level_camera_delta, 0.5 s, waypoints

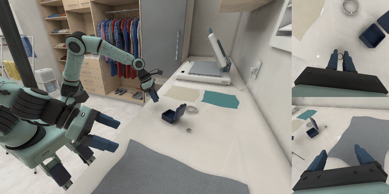R -105 283 306, 81 58 11, 13 0 -99, 88. L 50 355 674, 43 90 -8, -19 0 -98, 20. Camera 407, -1 45 89, 100 3 0

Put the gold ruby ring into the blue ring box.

R501500500 L540488424500547501496
